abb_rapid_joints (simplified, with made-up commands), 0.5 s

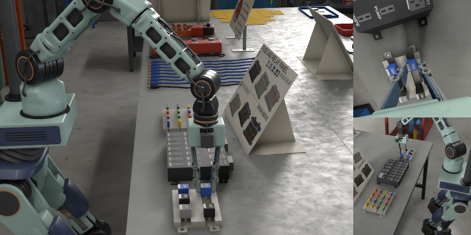R joints 40 45 14 92 -14 45 -109, 496 -272 850, -1 0 -100, 100 -1 -1, 27. Torso joints 352. Base. Camera 387 -1618 1558, 2 93 -36, 100 -4 -3
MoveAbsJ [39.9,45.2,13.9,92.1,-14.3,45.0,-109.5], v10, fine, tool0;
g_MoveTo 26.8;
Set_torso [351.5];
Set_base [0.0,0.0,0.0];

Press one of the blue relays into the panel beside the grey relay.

MoveAbsJ [39.9,38.2,15.6,92.4,-12.6,51.7,-109.2], v150, fine, tool0;
g_MoveTo 16.1;
